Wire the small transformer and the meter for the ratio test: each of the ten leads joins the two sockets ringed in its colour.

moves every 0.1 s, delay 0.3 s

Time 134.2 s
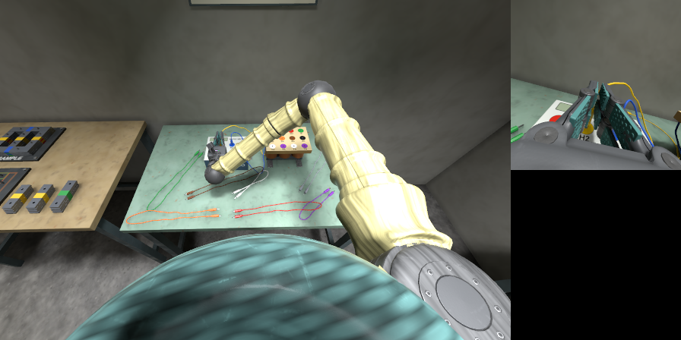C553 R453663427498501600600500502006e545584383 E484553

R500511500497500500500
R500510499497500500500
R500510499
hold
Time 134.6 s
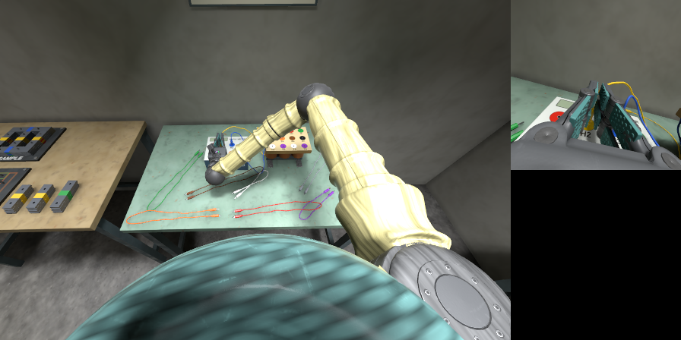C552 R453666427498501600600500502006e544586383 E484553

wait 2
R500504499498499499500
R500500499500499499500
R500499499500500500500
hold
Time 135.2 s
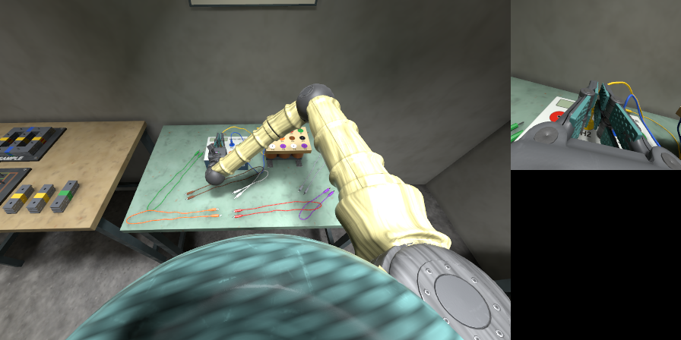C552 R453666427499501600600501501006e544587384 E484553

hold
R499498499500500500512
hold
hold
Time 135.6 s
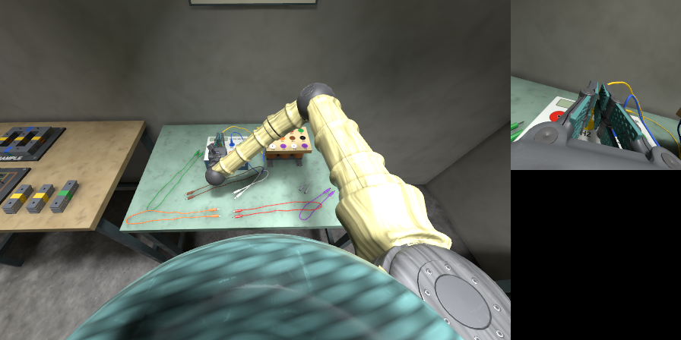C553 R454665427498501600600500502006e545586383 E484553

hold
R500501496
R501500489
R501497476
